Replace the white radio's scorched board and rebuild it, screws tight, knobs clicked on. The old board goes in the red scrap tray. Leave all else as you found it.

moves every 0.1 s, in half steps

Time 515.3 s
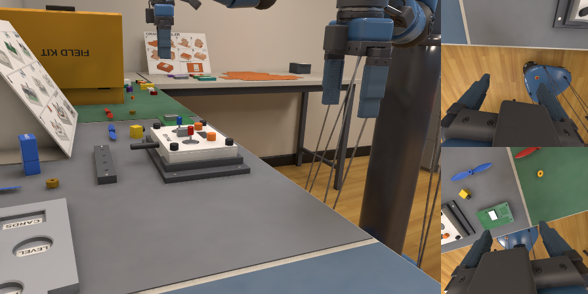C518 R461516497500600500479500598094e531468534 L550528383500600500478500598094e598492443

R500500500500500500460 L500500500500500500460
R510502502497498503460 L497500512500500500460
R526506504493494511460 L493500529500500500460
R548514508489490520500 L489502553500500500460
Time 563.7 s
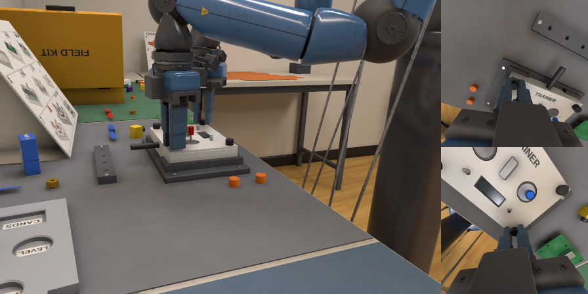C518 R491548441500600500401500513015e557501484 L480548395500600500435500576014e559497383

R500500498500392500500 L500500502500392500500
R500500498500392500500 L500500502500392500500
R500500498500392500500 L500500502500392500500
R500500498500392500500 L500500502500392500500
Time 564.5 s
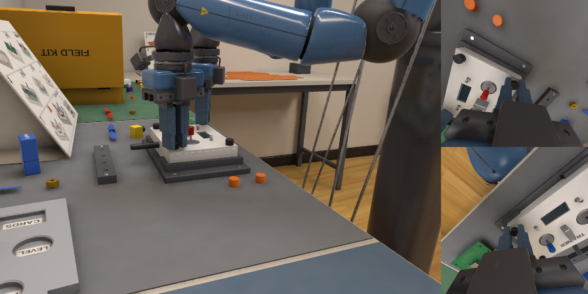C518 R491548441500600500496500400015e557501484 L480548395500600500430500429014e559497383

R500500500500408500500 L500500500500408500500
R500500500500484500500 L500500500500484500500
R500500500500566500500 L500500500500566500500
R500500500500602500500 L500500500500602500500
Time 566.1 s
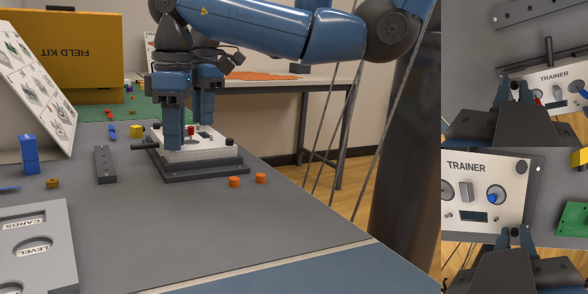C518 R491548441500600500449500586023e557501484 L480548395500600500518500598022e559497383

R500498500500608500500 L500500500500608500500
R500498500500608500500 L500500500500608500500
R500500500500608500500 L500500500500608500500
R500500500500606500500 L502498500500608500500
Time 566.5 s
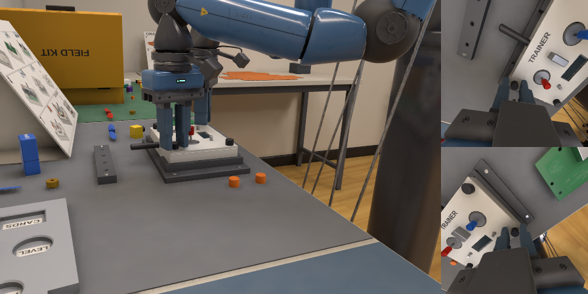C518 R491548441500600500519500598023e557501484 L480548395500600500579500561022e559497383

R500500500500608500500 L502498500500608500500
R500500500500608500500 L500500500500608500500
R500500500500608500500 L500500500500608500500
R500498500500606500500 L500500500500606500500
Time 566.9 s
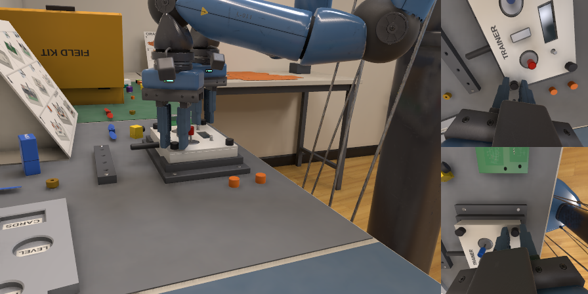C518 R491548441500600500590500543023e557501484 L480548395500600500596500473022e559497383

R502498500500608500500 L500500500500608500500
R502500500500608500500 L500500500500608500500
R500500500500608500485 L500498500500608500486
R500500500500608500500 L500498500500608500500
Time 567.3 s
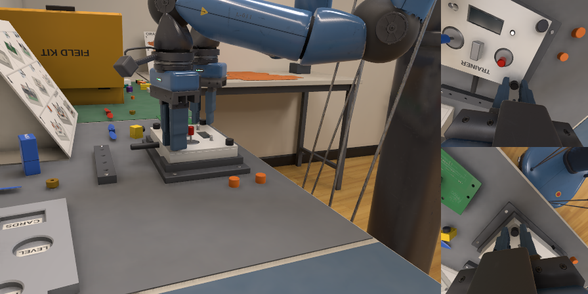C518 R491548441500600500593500463023e557501484 L480548395500600500545500411022e559497383

R500500500500600500500 L500500500500598500500
R500500500500560500500 L500500500500560500500
R500500500502520500500 L500500500500522500500
hold
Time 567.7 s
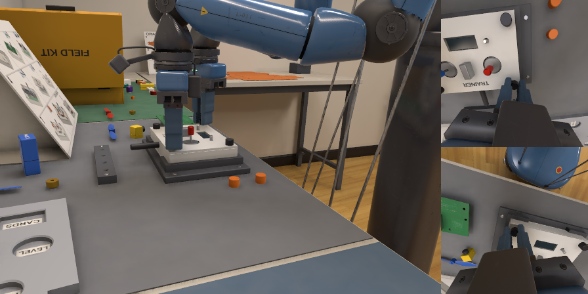C518 R491548441500600500573500431015e557501484 L480548395500600499508499400015e559497383

R500500500500500500500
hold
hold
R500500500500454500500 L502500500500454500500
R500500500500408500500 L502500500500408500500
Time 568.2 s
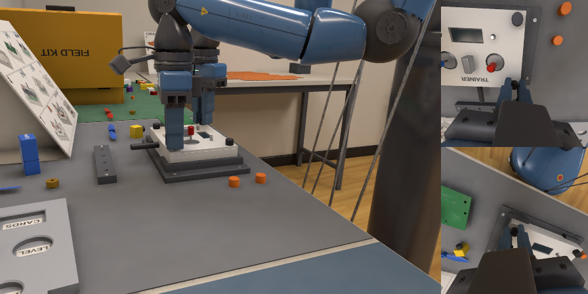C518 R491548441500600500587500451015e557501484 L480548395500600500533499405015e559497383

R500500500500394500500 L500500500500392500500
R500500500500392500500 L500500500500392500500
R500500500500392500500 L500500500500394500500
R500500500500392500500 L500500500500394500500
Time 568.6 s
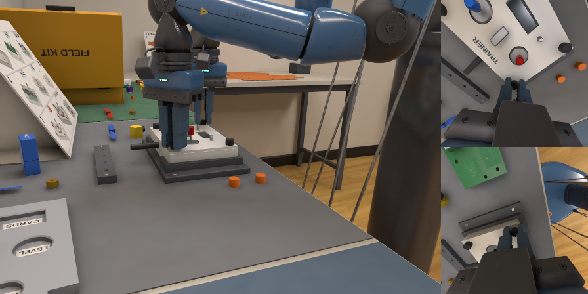C518 R491548441500600500595500531015e557501484 L480548395500600500592500460015e559497383

R500500500500392500500 L500500500500392500500
R500500500500394500500 L500500500500392500500
R500500500500392500500 L500500500500392500500
R500500500500392500500 L500500500500392500500
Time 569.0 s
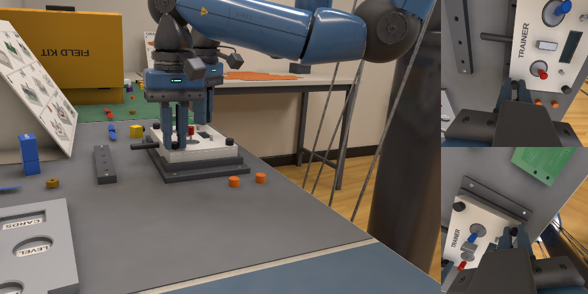C518 R491548441499600500541500591015e558501484 L480548395500600500591500541015e559497383

R500500500500392498500 L500500500498392500500
R500500500500392498500 L500500500498392500500
R500500498500394500500 L500500500500392500500
R500500498500394500500 L500500500500394500500
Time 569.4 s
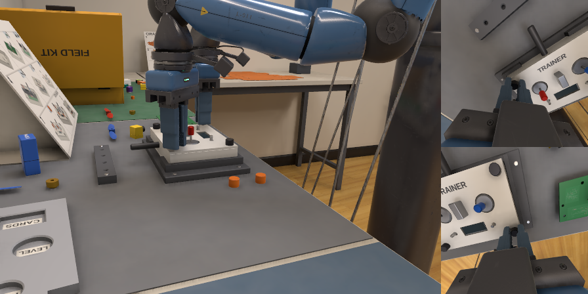C518 R491548441500600500461500592015e557501484 L480548395500600500532500595015e559497383

R500500500500392500500 L500500500500394500500
R500500500500392500500 L500500500500392500500
R500500500500392500500 L500500500498392500500
R500500500500392500500 L500500500498392500500
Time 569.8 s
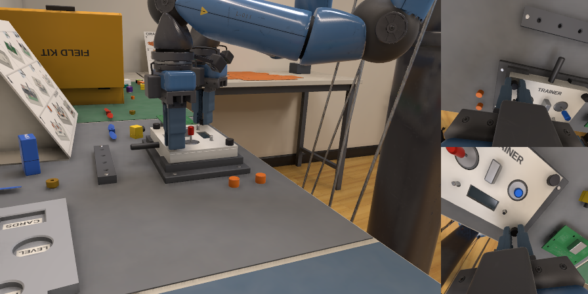C518 R491548441500600500406500534015e557501484 L480548395501600500452501588015e559497383

R500500498500392500500 L500500500500392502500
R500500498500392500500 L500500500500392502500
R500500500500392500500 L500500500500392500500
R500500500500392500500 L500500500500394500500
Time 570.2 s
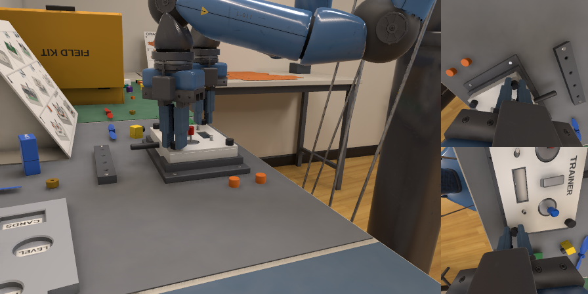C518 R491548441500600500412500453015e557501484 L480548395500600500403500523015e559497383

R500500500500394500500 L500500500500392500500
R500500500500394500500 L500500500500392500500
R500500500500392500500 L500500500500392500500
R500500500500392500500 L500500500500394500500
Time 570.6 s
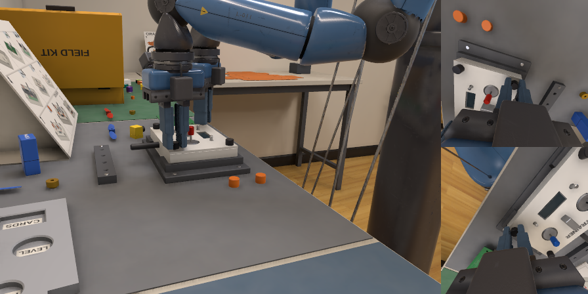C518 R491548441500600500475500403015e557501484 L480548395501600500417501444015e559497383

R500500500500392500500 L500500500500392500500
R500500500500400500500 L500500500498400500500
R500494500500438500500 L500494500498438500500
R500488500 L500488500
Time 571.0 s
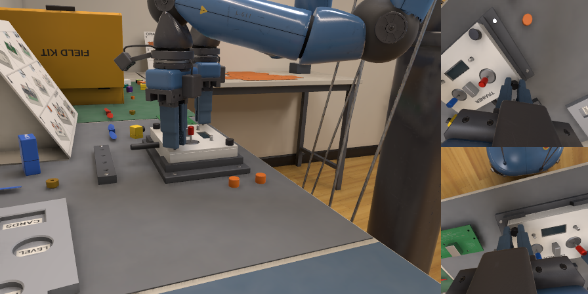C518 R491547441500600500533500405015e557501484 L480547395501600500462500408015e559497383

hold
hold
hold
L500484500
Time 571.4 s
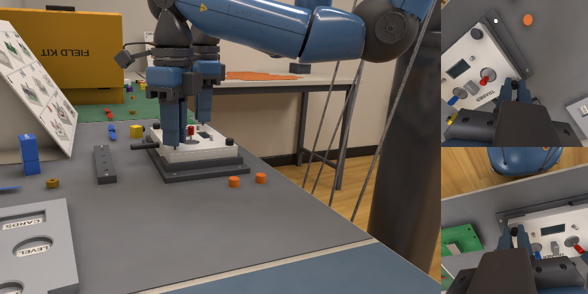C518 R491547441500600500532500405015e557501484 L480547395501600500462500408015e558497383

L498472500500504500500
L492478498500528500500
L486490497500558500500
L479500495500580500500
